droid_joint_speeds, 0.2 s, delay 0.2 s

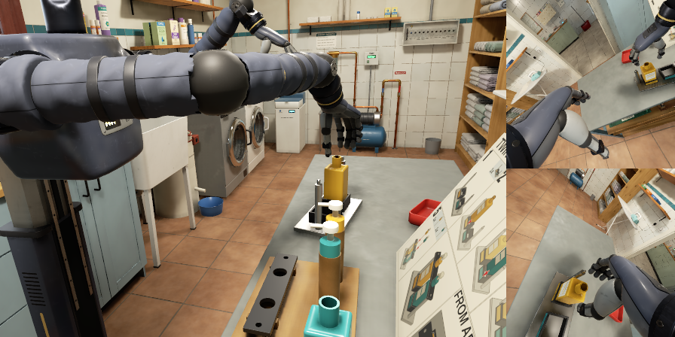R joints 91 -5 -92 61 87 -51 6, 586 195 176, 3 0 -100, 48 88 1, 64, tips 15 8 124, 21 87 125, 4 87 125, -13 87 122, -28 89 109. L joints 1 84 38 115 86 -93 21, 417 447 345, 0 0 -100, -100 0 0, 96, tips 15 12 123, 21 -106 124, 4 -106 125, -13 -107 122, -28 -104 102. Torso joints 732. Base. Camera 543 -687 425, -18 93 -32, 98 17 -5

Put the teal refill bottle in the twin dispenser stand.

[0.01, 0.64, 0.17, 0.60, 0.11, -0.16, -0.24, 0.30, 0.000, 0.000, 0.000, 0.000, 0.000, 0.000, 0.000, 0.000, 0.000, 0.000, 0.000, 0.000, 0.000, 0.000, 0.000, 0.00, -0.02, 0.01, -0.01, -0.01, -0.01, -0.02, 0.00, 0.000, 0.000, 0.000, 0.000, 0.000, 0.000, 0.000, 0.000, 0.000, 0.000, 0.000, 0.000, 0.000, 0.000, 0.000, 0.000, 0.000, 0.000, 0.00]
